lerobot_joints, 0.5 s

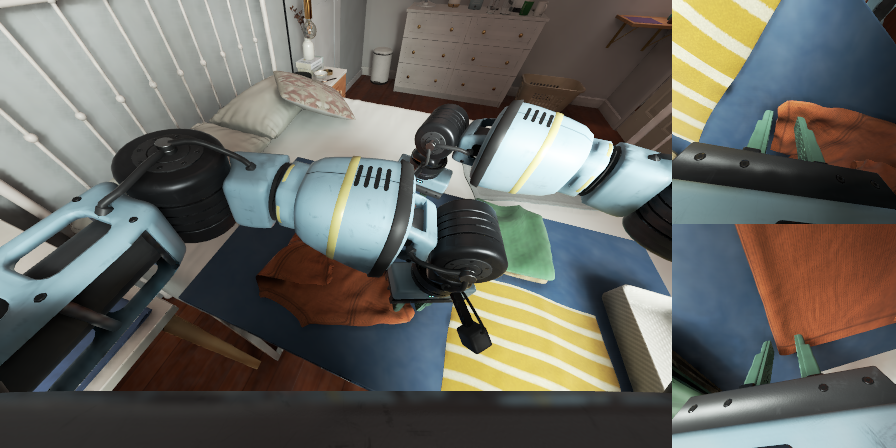R joints 118 33 -92 86 -100 81 -98, 610 -184 821, 15 0 -99, 47 88 7, 30. L joints 121 -10 -97 94 -91 86 -73, 353 -132 820, 1 4 -100, -3 100 4, 31. Torso joints 338. Base. Head 0 52. Camera 212 0 1232, 62 0 -78, 0 -100 0
{"right_j1.pos": 118.0, "right_j2.pos": 33.1, "right_j3.pos": -91.8, "right_j4.pos": 85.6, "right_j5.pos": -99.7, "right_j6.pos": 81.1, "right_j7.pos": -98.1, "right_grip.pos": 28, "left_j1.pos": 121.2, "left_j2.pos": -10.4, "left_j3.pos": -96.7, "left_j4.pos": 94.1, "left_j5.pos": -91.2, "left_j6.pos": 85.8, "left_j7.pos": -73.5, "left_grip.pos": 28, "t1.pos": 338.4, "forward.pos": 0.0, "left.pos": 0.0, "turn_left.pos": 0.0, "pan.pos": 0.0, "tilt.pos": 51.5}

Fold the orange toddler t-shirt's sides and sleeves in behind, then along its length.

{"right_j1.pos": 117.5, "right_j2.pos": 32.9, "right_j3.pos": -91.9, "right_j4.pos": 85.2, "right_j5.pos": -100.1, "right_j6.pos": 80.6, "right_j7.pos": -98.2, "right_grip.pos": 28, "left_j1.pos": 120.8, "left_j2.pos": -10.4, "left_j3.pos": -97.1, "left_j4.pos": 94.0, "left_j5.pos": -91.6, "left_j6.pos": 85.4, "left_j7.pos": -73.5, "left_grip.pos": 28, "t1.pos": 338.4, "forward.pos": 0.0, "left.pos": 0.1, "turn_left.pos": 0.0, "pan.pos": 0.0, "tilt.pos": 51.5}
